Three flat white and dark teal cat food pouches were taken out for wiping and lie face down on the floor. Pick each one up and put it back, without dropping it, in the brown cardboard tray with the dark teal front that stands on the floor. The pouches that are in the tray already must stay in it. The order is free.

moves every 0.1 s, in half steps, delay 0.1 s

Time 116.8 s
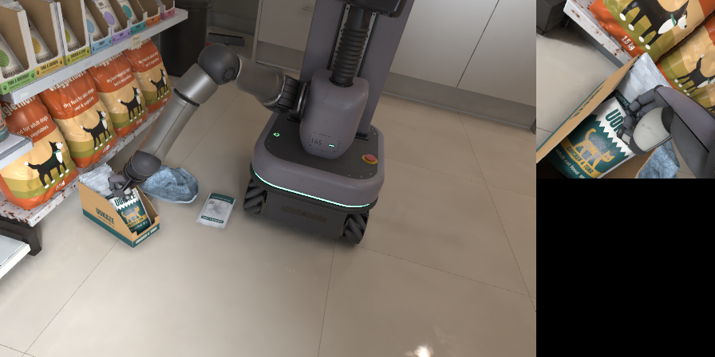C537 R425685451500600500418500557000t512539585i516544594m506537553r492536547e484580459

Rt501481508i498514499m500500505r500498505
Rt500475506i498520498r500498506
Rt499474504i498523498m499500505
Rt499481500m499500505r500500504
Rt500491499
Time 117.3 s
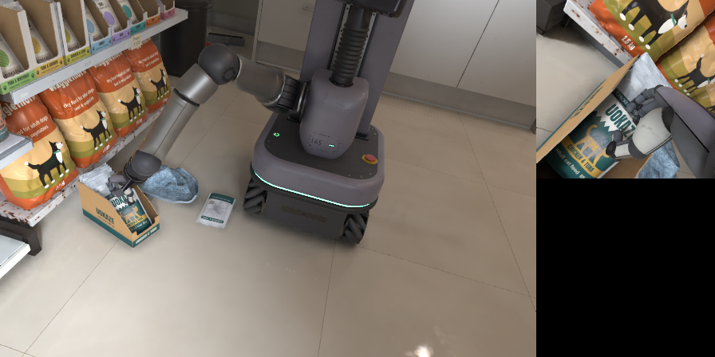C537 R425685451500600500418500557025t512514591i513565592m505537559r492534553e484580459

Rt500498500i499503500
Rt500501500
Rm500499501
R499498502
R499496502
R496492502
R496484502
R496474502
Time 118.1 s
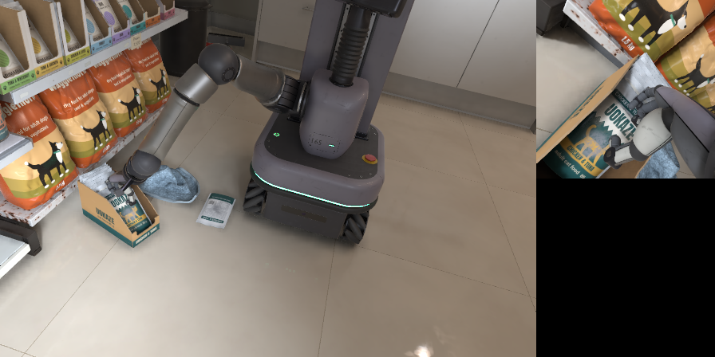C537 R424685451500600500418500557031t512510591i513570591m505536563r492534555e484580459

R497460503i500499500
R499448502
R507440501500504500500
R517438501500510500500e514456527
R536450504501518498500
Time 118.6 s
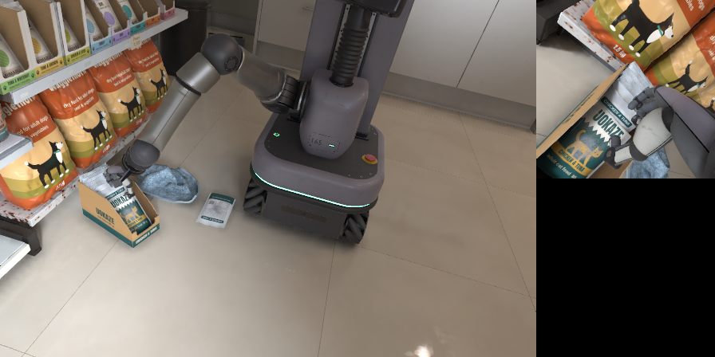C537 R424677451500600500418500557031t512510591i513569591m505536563r492534555e485575462

R553468506500528500500
R570490507502536501500
R582506509502542501500
R587522509501546498500e525502477
R589534510501546498500e518510476
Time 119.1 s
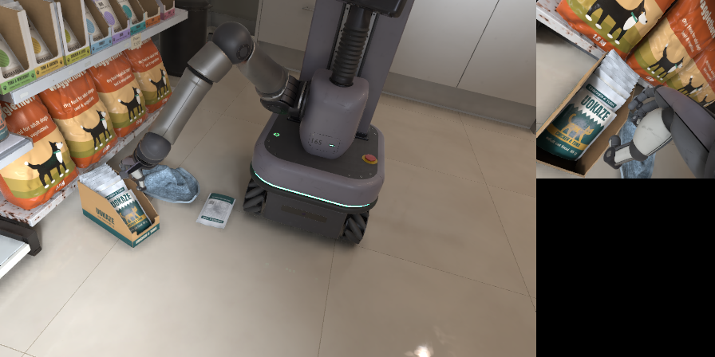C537 R435671453500600500431500572031t512510591i513569591m505536563r492534555e491569463

R589544510500548500500e514518475
R590546511500546500500
R590544511500548500500
R592538510500546500500
R589530510501546498500
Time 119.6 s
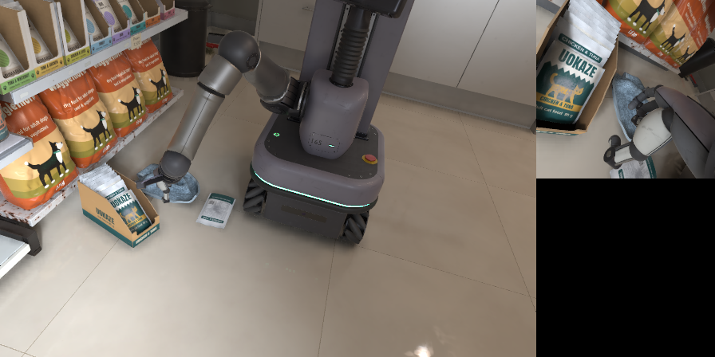C537 R453679455500600500459500591031t512510591i513569591m505536563r492534555e495572457

R589520510501546498500e528508477
R589518510500548500500e539508473
R590520509500548500500e550512466
R590530509500548500500e548522462
R589540510500546500500e544530461
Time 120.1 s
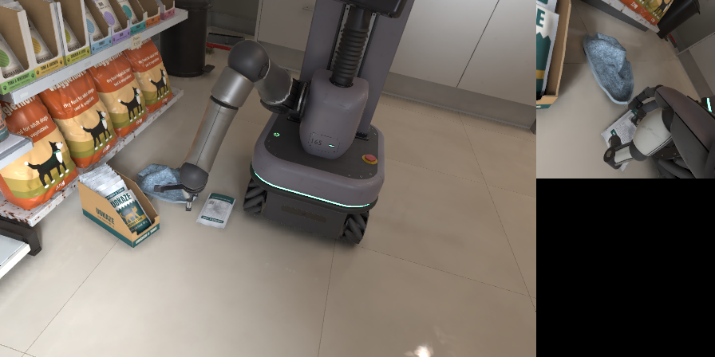C537 R474686457500600501495499600031t512510591i513569591m505536563r492534555e504575450

R574540508500538500500e537532466
R559536508498530499500e529530472
R536522504498518499500
hold
hold
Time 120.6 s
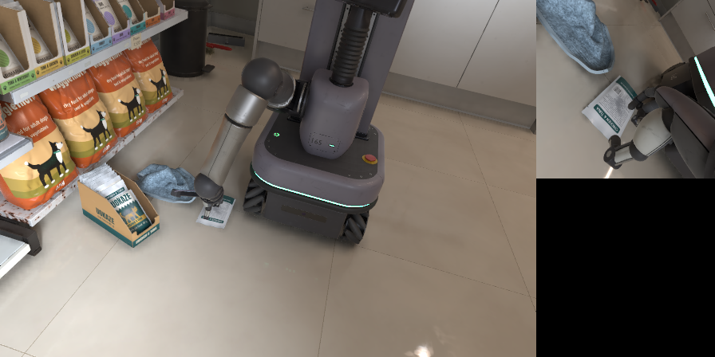C537 R487693458500600500517500598031t512510591i513569591m505536563r492534555e509580445

hold
hold
R500516506e505516491
R504534511e507534482
R506556518e502552476
R506568521500502500500
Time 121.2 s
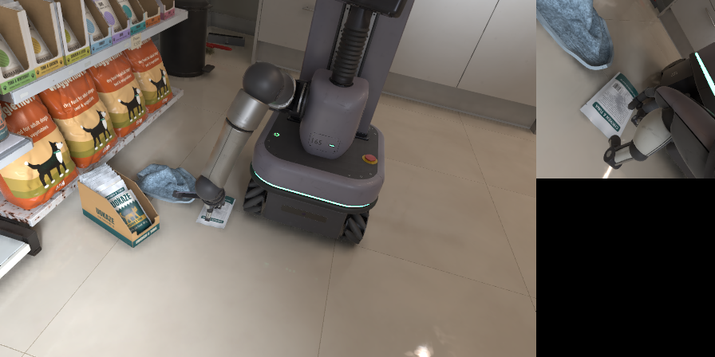C537 R488695459500600500518500598031t512510591i513569591m505536563r492534555e510582443

R504566520
R504556514
R502538507
R502524504
hold
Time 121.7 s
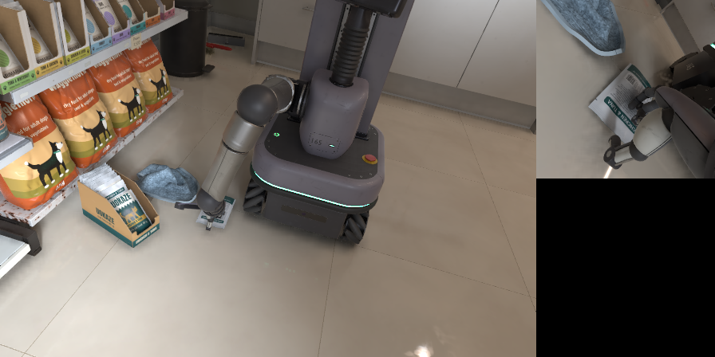C537 R488708462501600500519500598031t512510591i513569591m505536563r492534555e508593439

R500506500
hold
hold
Ri500501501
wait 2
Rt501505500i500496501
Ri500495501
hold
Rt501504500i501495501
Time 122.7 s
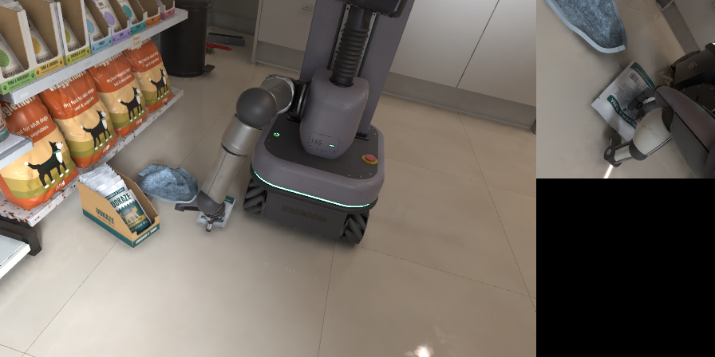C537 R489709463501600501520499598026t513513591i513566591m505536563r492534555e508595439

Ri500500501
Ri500501501
Rt500502500
Rt500502500
Rt500503500
hold
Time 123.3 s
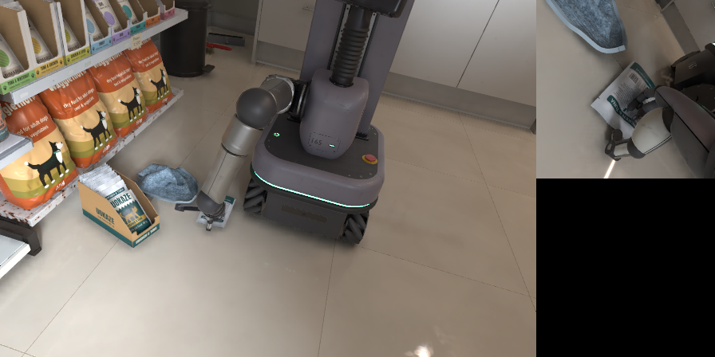C537 R489709463501600501519499598021t514518591i513566590m505536563r492534555e508595439

Rt501503500
Ri500500501
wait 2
Ri500500501
Rt500499499
Rt500500499i500497501m500500499
Rt500503498i501495500m501500497r500500498
Rt500505498i501493499
Rt500505499m500500497r500500497
Rt500505499i500495500m500500497
R500498500r500500498
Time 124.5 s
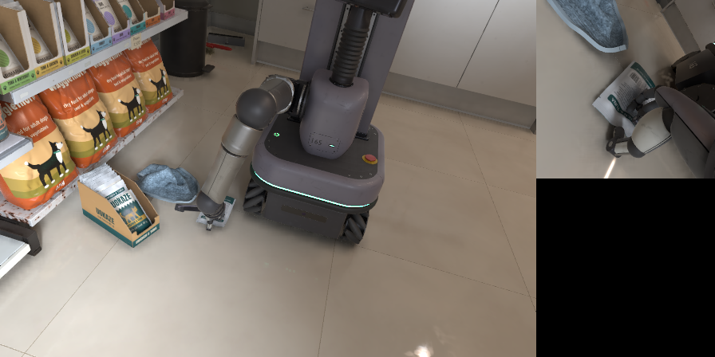C537 R489709463500600500519500598015t514521589i514561589m505536559r492534553e508595439

Rt501504499i500497501m500500497r500500498
Rt501504499r500500498
R500496503t501505499i500497500m500500497r500500498
Rt500505499i500497500r500500498
R500496500i500496500m500500498r500501498
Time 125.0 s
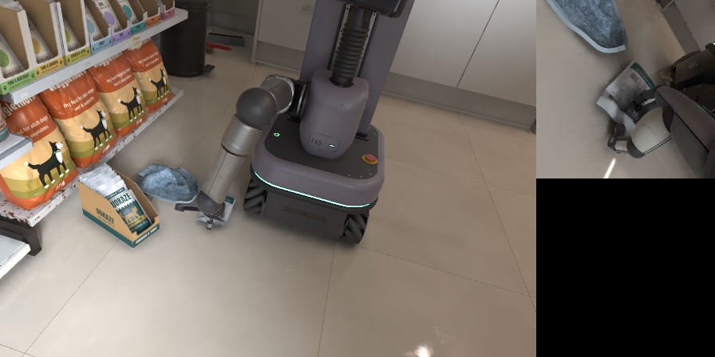C537 R489709463501600500519500598009t515525589i514558590m505536555r492534550e508595439

R500496500t500504500m500501498
R500496500i501497500r500501499
R500496500t501503499i501496499m500501499r500501499
R498496499t501503499
R498494499t501503499i500497499
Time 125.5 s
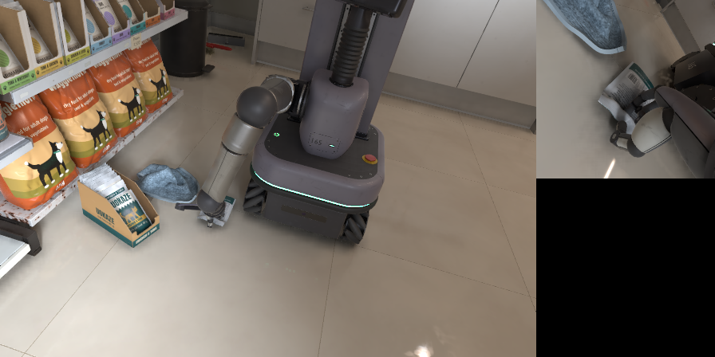C537 R489708463500600500519500598004t515529589i515554590m505537553r492536548e508594439

Rt500503499i500497499
R500494500t500503499
Rt500503499i500497500
R500494500t500503499i500497500
Rt500503499i500497500
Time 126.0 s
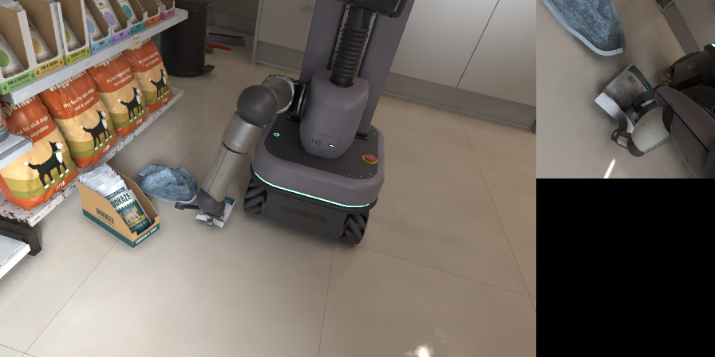C537 R488707463500600500519500598000t515532588i515551589m505538553r492536547e508593439

R500494500t500503499i500497499
Rt500503499i500497499
Rt500503499
Ri500497500
Rt501503500
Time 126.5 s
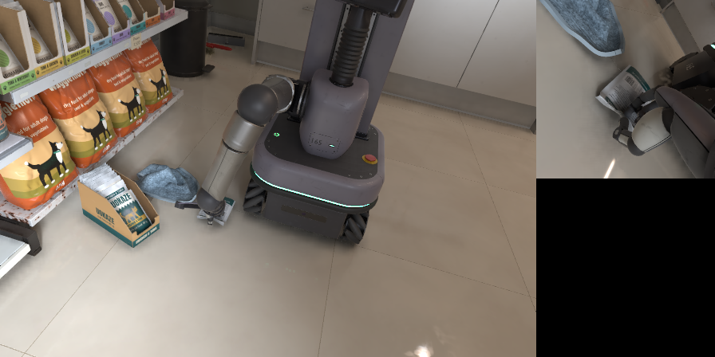C537 R488707463500600500519500598000t515535588i515549590m505538553r492536547e509592440

Ri501497499
Rt501504499i501496498
R500498500
hold
hold
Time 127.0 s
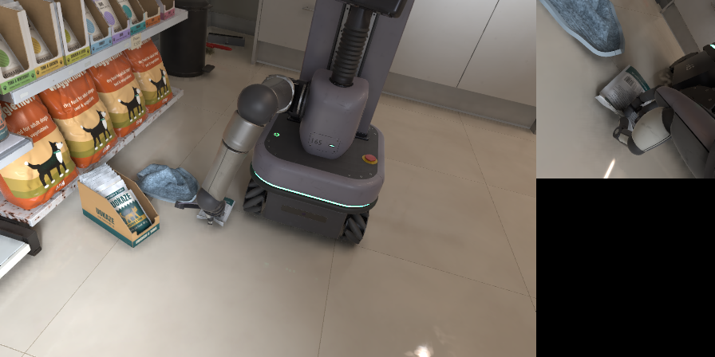C537 R488707463500600500519500598000t515535588i516549590m505538553r492536547e509592440

hold
hold
hold
hold
hold
hold
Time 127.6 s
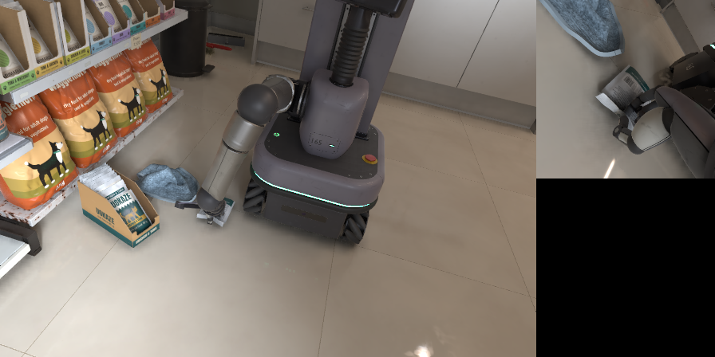C537 R488707463500600500519500598000t516536588i516549591m505538553r492536547e509592440

hold
hold
hold
hold
hold
hold
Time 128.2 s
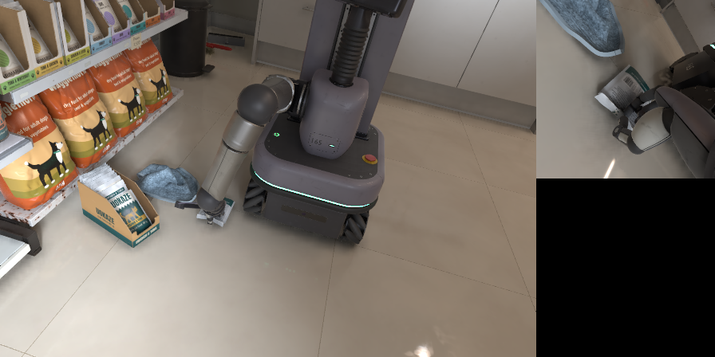C537 R488707463500600500519500598000t516536588i516549591m505538553r492536547e509592440

hold
hold
hold
hold
hold
hold
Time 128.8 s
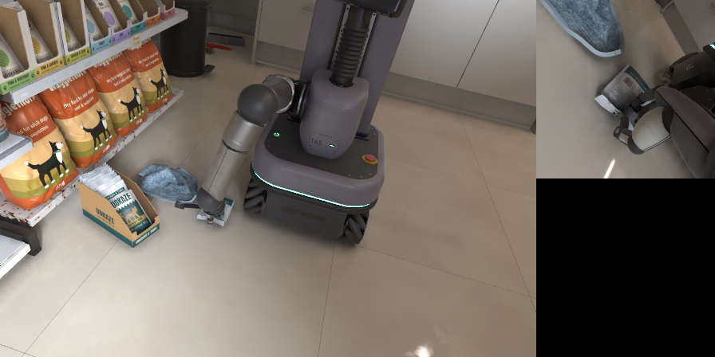C537 R488707463500600500519500598000t515536588i516549590m505538553r492536547e509592440

hold
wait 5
R502494501
R502488501t500503499
R500478503i500496499
R499468504
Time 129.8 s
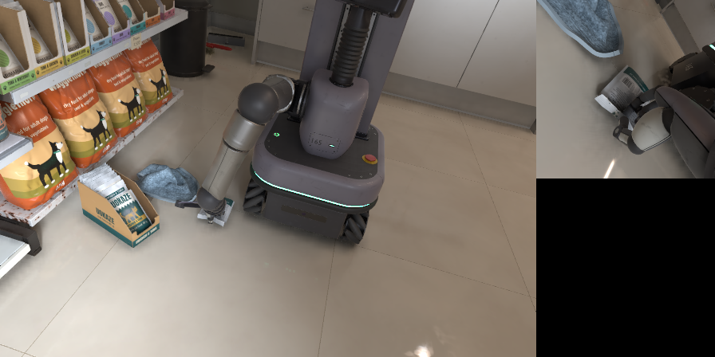C537 R489706463500600500519500598000t515536588i516549590m505538553r492536547e509592440

R498454509
R498444514
R497436519
R495430525
R494430532e507438532
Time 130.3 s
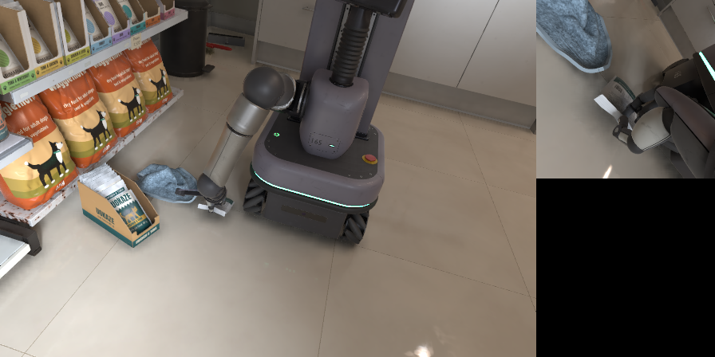C537 R488696465500600500519500598000t516536588i515549592m505538553r492536547e511583442

R493434539e504440535
R491438542
R489440541
R483438535
R478436526502496501500
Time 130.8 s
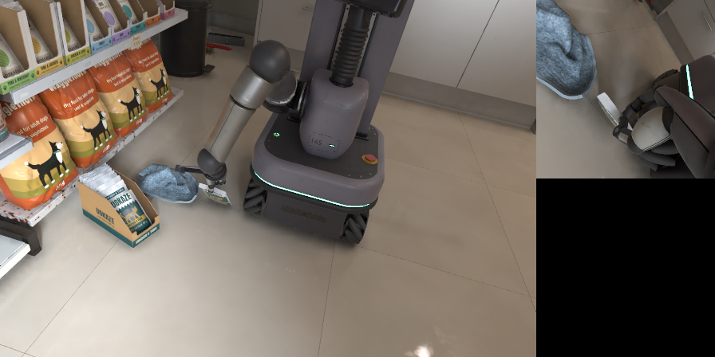C537 R486682473501600500519500598000t516536589i515549592m505538553r492536547e512571450

R467434508502492501500
R457432492502486501500t499503499
R441436473500478500500
R429438457500472500500e503480521
R416442444500466500500e493488515
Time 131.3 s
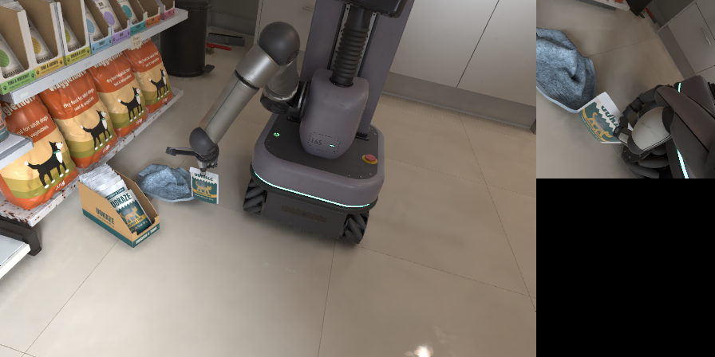C537 R478669473500600500510500599000t515536589i515549591m505538553r492536547e516563456

R407444436500460500500i501496498e487494510
R402446433499458502500e480500504
R399446430499456502500i501496498e476504503
R399448430500456503500e470508501
R401450431502456501500
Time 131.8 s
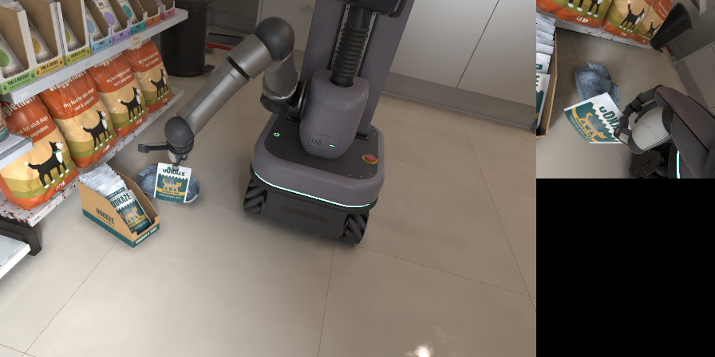C537 R456657458501600500479500598000t515536589i516548591m505538553r492536547e512562458

R409458438502460501500
R422466447500466500500t500504498
R440474459499474502500
R457482471499480502500
R474488481
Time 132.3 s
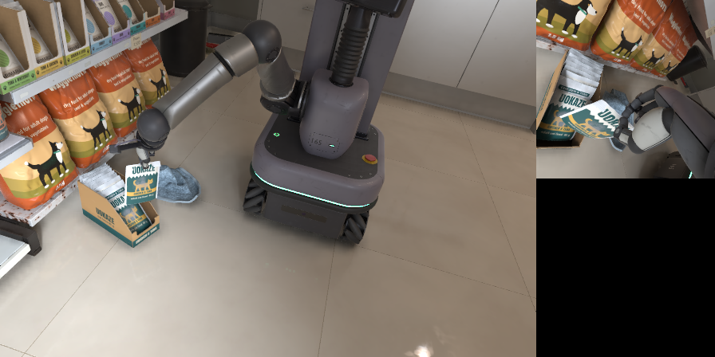C537 R441651448501600501458500591000t514536590i516548591m505538553r492536547e506564458

hold
Ri501495498
R500498500
hold
hold
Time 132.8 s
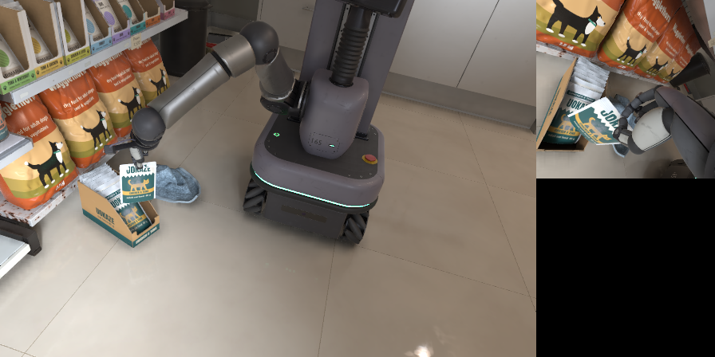C537 R439650446500600501454500589000t515535590i516549591m505538553r492536547e505565458

hold
hold
hold
hold
hold
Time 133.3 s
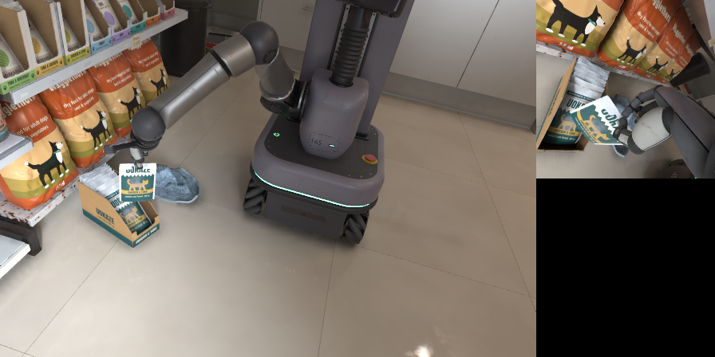C537 R439650446500600500454500589000t515535590i516549592m505538553r492536547e505565458

hold
hold
hold
hold
hold
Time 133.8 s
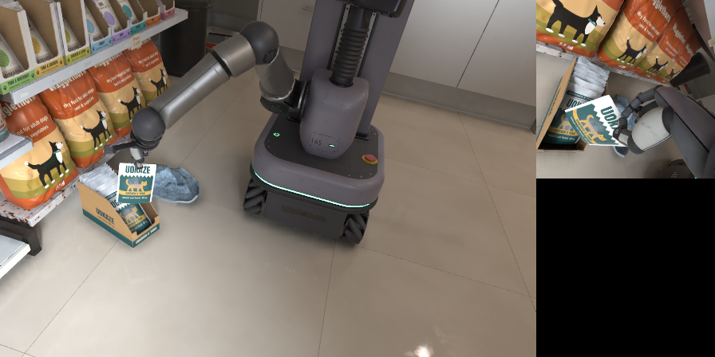C537 R439650446500600500454500589000t515535590i516549592m505538553r492536547e505565458

hold
hold
hold
hold
hold
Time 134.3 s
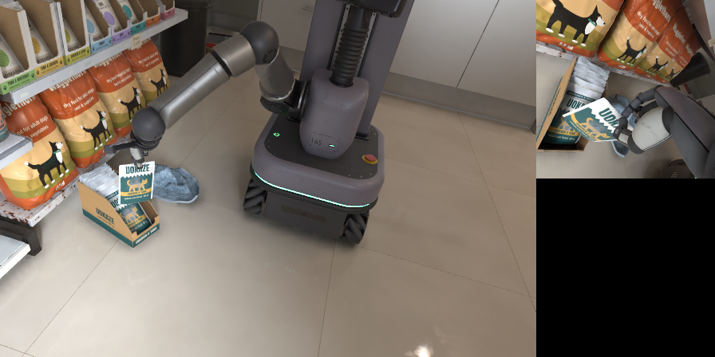C537 R439650446500600500454500589000t515535590i516548591m505538553r492536547e505565458

hold
hold
hold
hold
hold
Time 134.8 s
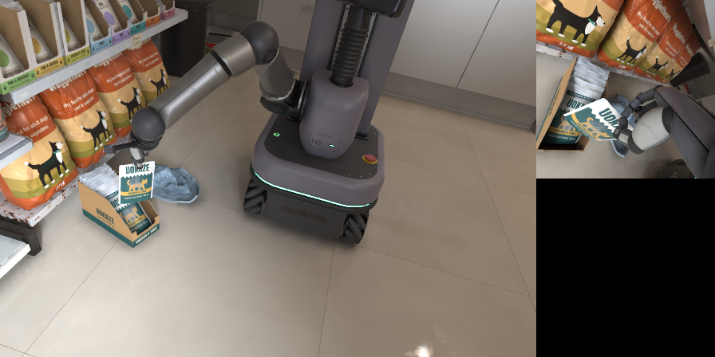C537 R439650446500600500454500589000t515535590i516548592m505538553r492536547e505565458

hold
hold
hold
hold
hold
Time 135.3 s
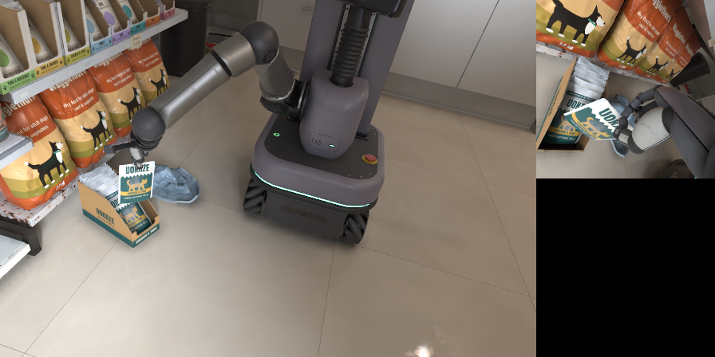C537 R439650446500600500454500589000t515535590i516548592m505538553r492536547e505565458

hold
hold
hold
hold
hold
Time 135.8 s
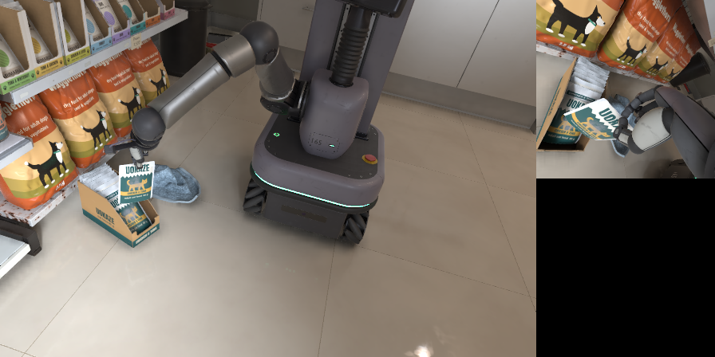C537 R439650446500600500454500589000t515535590i516548592m505538553r492536547e505565458

hold
hold
hold
hold
hold
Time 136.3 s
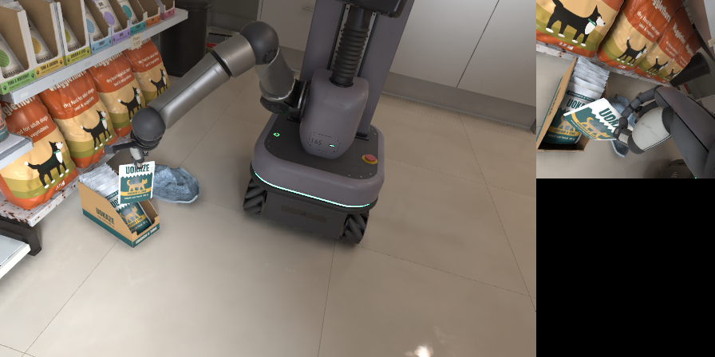C537 R439650446500600500454500589000t515535590i516548592m505538553r492536547e505565458

hold
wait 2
R502502501500494500500
R503508503499490502500
R504516501499486502500
R504522501499484502500
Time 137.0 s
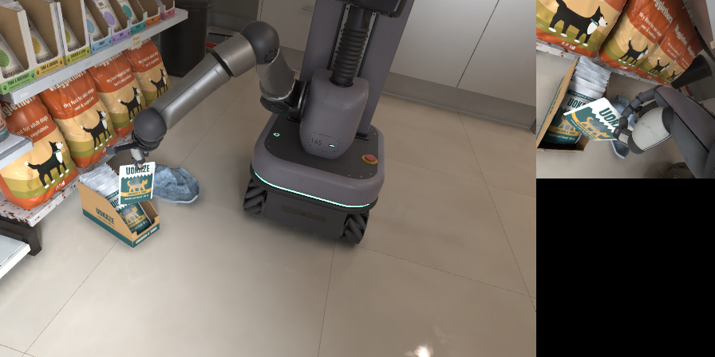C537 R439651446500600500451500587000t515535590i516548592m505538553r492536547e505565458

R503528500500484500500
R500534497500484500500
R497536495500488500500
R497538492500490500500
R498536490499488502500
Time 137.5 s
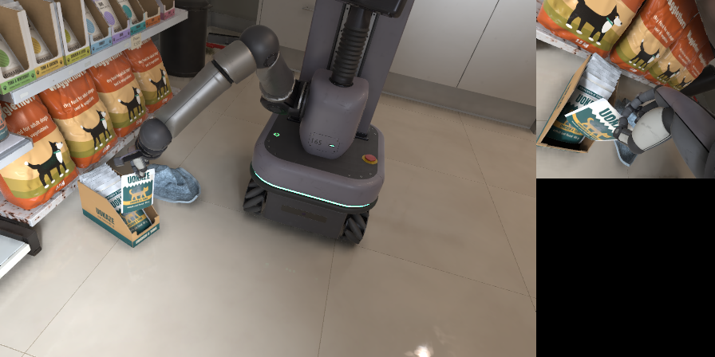C537 R439658446500600500443500582000t515535590i516548592m505538553r492536547e505566456

R499536489499482502500
R502536491500474500500
R505534494500466500500e502506494
R508532497500460500500
R510530498499458502500
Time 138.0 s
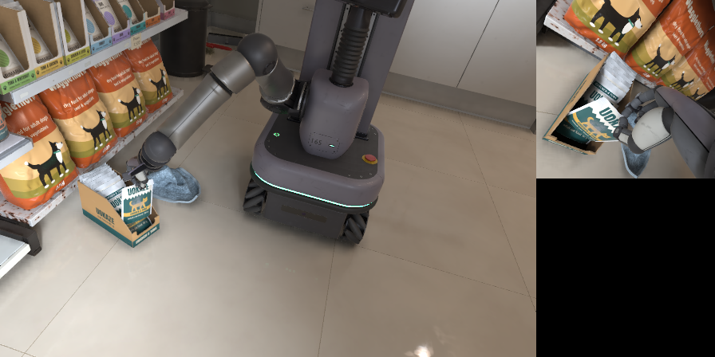C537 R439666444500600500430500571000t515536590i516548592m505538553r492536547e505570453

R510530498500460500500
R508532497500466500500
R505536497500474500500
R503538497500484500500
R497538500
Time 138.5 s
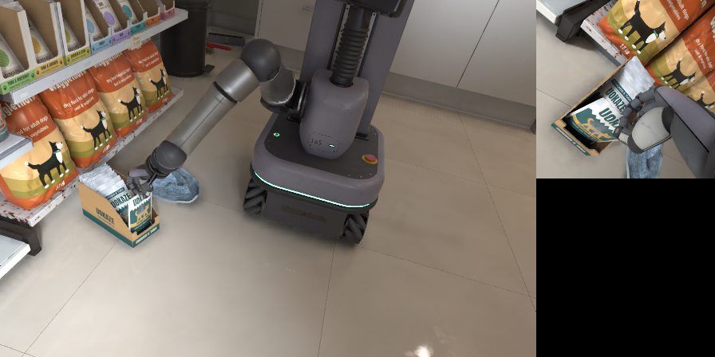C537 R441673443500600500414500551000t515536589i516548592m505538553r492536547e507572451

R490534502
R481532507
R471526512499502502500
R462522517
R455518522
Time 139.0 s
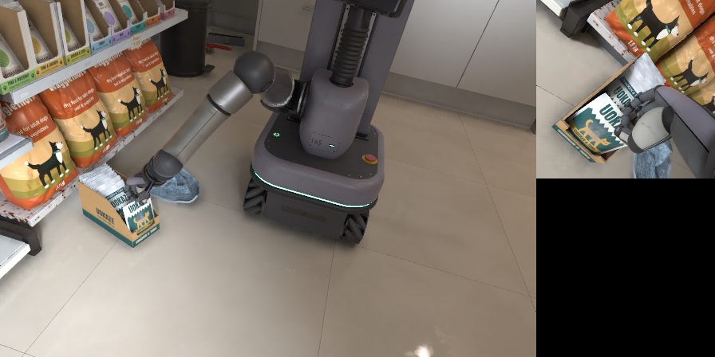C537 R436680445500600500414500550000t516538587i516550593m505538553r492536547e503579448

R458516522
R462512520
R470510517
R478508513
hold
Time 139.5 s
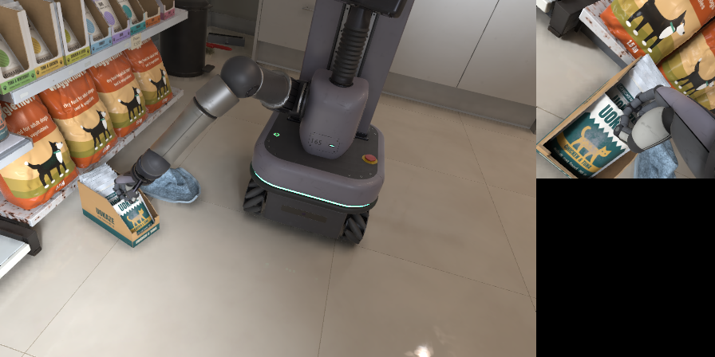C537 R429683448500600499414500551000t516538588i516549592m505538553r492536547e498582448

R495500503
hold
hold
hold
hold
